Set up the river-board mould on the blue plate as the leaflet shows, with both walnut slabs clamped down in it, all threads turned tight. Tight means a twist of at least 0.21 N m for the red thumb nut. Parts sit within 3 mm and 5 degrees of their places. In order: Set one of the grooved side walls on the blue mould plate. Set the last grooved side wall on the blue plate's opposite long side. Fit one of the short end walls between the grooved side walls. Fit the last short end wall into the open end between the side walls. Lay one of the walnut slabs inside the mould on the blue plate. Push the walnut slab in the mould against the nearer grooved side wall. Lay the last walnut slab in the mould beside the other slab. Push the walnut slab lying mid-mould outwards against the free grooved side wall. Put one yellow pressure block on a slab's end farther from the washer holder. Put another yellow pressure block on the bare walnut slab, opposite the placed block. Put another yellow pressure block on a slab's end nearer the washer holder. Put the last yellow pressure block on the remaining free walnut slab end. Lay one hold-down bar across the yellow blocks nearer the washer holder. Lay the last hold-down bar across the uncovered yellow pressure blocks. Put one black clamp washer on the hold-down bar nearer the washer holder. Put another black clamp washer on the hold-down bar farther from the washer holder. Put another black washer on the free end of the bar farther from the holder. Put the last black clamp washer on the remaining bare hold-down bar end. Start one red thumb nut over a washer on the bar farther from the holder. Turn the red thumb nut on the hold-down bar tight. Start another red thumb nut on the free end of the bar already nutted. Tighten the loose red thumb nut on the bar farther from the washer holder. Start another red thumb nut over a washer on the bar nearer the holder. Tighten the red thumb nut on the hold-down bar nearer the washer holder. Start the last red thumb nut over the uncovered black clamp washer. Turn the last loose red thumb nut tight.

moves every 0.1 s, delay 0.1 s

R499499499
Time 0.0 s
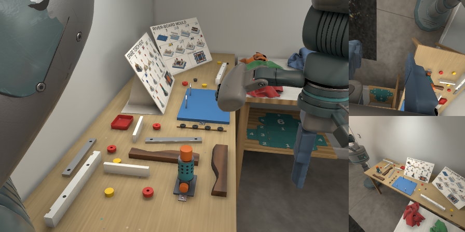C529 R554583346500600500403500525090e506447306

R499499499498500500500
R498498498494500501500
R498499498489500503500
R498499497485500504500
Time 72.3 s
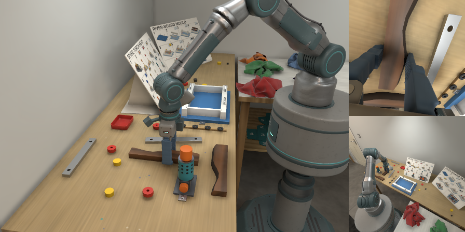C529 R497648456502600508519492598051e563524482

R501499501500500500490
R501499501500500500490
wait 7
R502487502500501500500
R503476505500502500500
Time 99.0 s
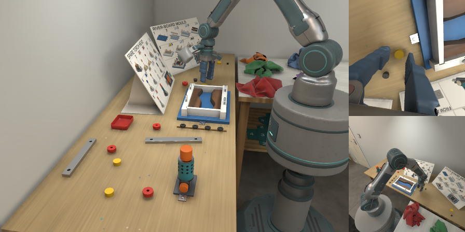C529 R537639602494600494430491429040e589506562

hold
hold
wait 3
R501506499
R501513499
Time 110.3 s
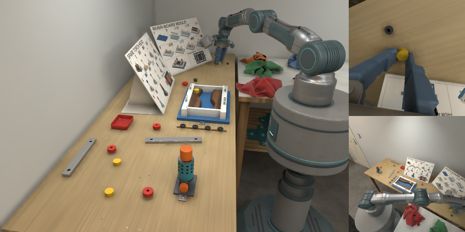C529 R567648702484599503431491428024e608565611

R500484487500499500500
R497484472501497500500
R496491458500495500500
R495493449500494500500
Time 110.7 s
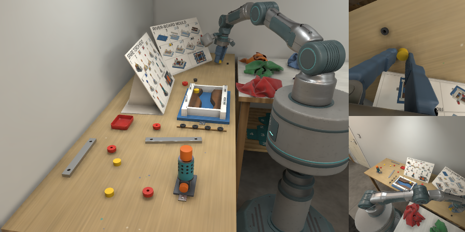C529 R567644696484599503432491427024e608552608

R494494446499493500500
R494493445499493500500
R494494445499493500500
R494494445499494500500
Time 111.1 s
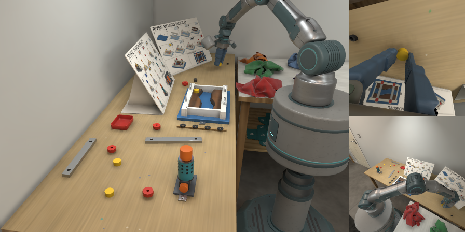C529 R564641674483599503440492420024e607529597

R494494445498494500500
R495493446499493500500
R494493446499493500500
R494494446499493500500
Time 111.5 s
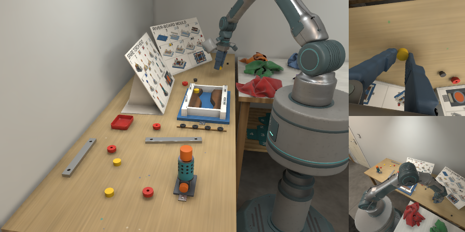C529 R561639650483599501448492415024e605515585

R494494446499493500500
R494494446499494500500
R494493446499494500500
R494493446499493500500
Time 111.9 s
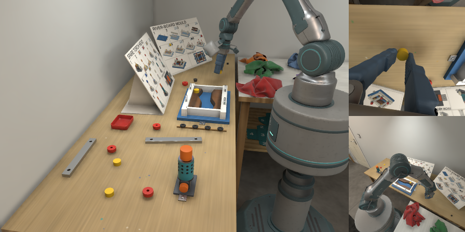C529 R558637627483599499457492410024e604505573

R494494446499493500500
R493494446499494500500
R494494446499494500500
R494493446499493500500
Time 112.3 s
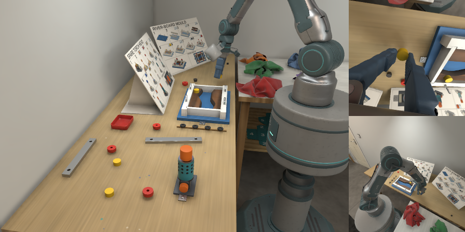C529 R555635604484599497466492406024e603497560

R494493447499493500500
R494494447499493500500
R494494447499494501500
R494494451499494501500
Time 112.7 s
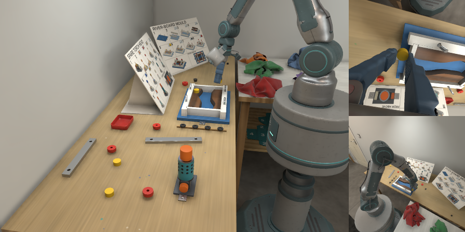C529 R552633580485599496475492403024e603492548

R495496458500495500500
R497502472499497500500
R498507486499498500500
R500506495
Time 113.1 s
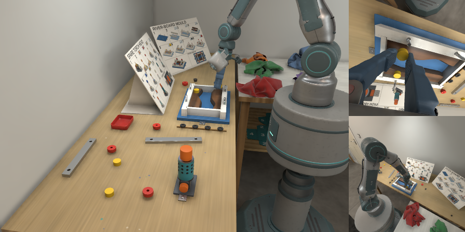C529 R550632563485599495482492402024e603489539

hold
R501499499500500501500
hold
hold
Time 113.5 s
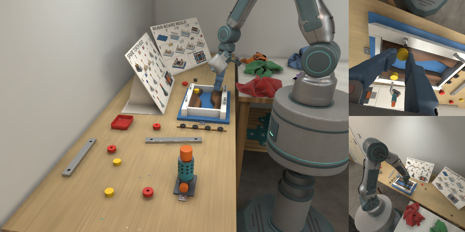C529 R549634561484599494483491402024e602490540

hold
hold
R501499500
R501499501
hold
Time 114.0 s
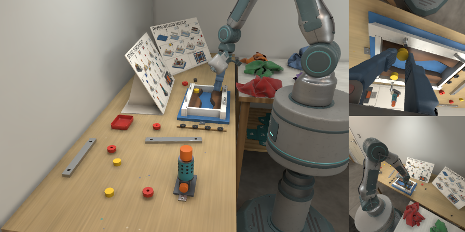C529 R549634562484599494483491402024e602490540

hold
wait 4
R501507499
R501514499
R501513499
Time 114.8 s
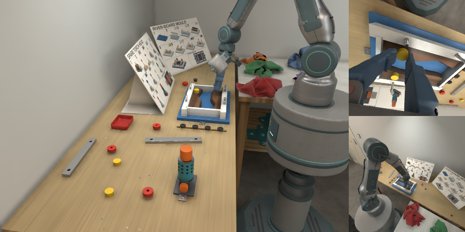C529 R549636562484599494483491402024e601491541

R501506499
R501501499
R501500499
hold
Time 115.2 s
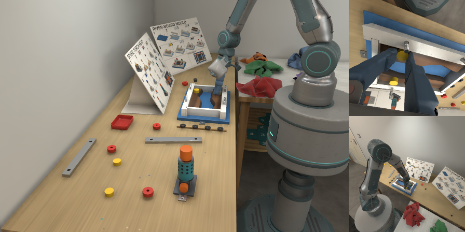C529 R549640562484599494483491402024e598493542

hold
R501500499500500500510
R501500499500500500508
hold
hold
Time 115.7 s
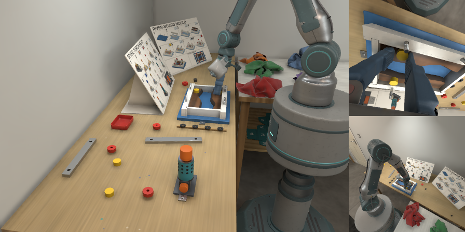C529 R549640562484599494483491402034e598493542

hold
hold
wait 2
R501490498
R501480496
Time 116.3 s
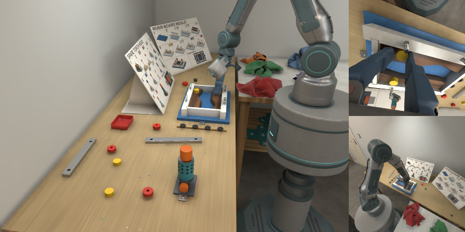C529 R549639562485599494483491402032e598493542

R501474497
R501476499
R500485500
hold
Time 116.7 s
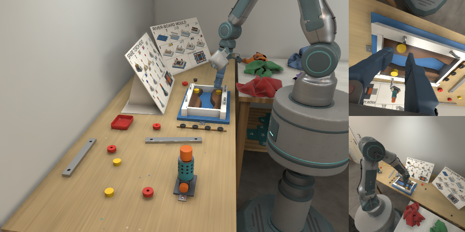C529 R549630561484599494483491402032e605488537

hold
hold
hold
B502506500
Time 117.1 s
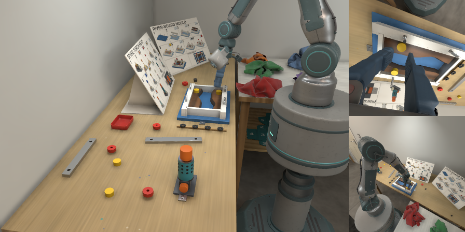C529 R549629561484599494483491402032e605488537

B505516500
B508527500
B511537500
B514546500
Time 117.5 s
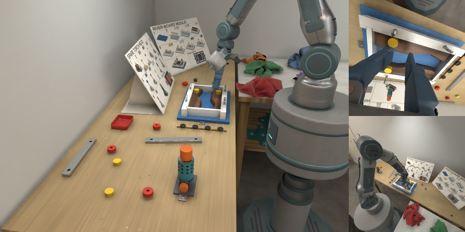C529 R546629553484599494483491402032e603488531

B517553500
B518558500
B519562500
B519563500
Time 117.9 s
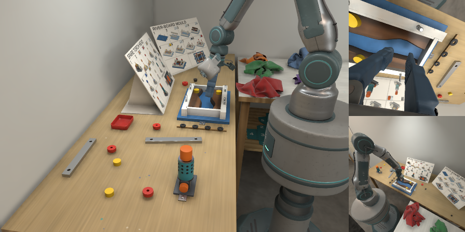C529 R535629531484599494483491402032e593488510

B519561500
B518557500
B516552500
B514545500
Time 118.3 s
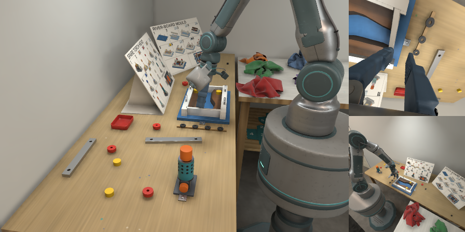C529 R524629506484599494483491402032e581488485

B511536500
B508526500
B504515500
hold
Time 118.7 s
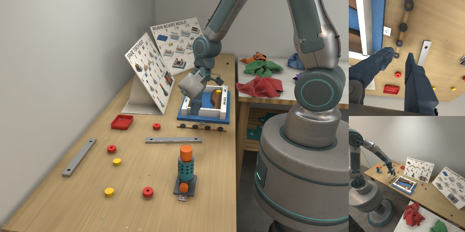C529 R518629492484599494483492402032e574488469

hold
hold
hold
hold
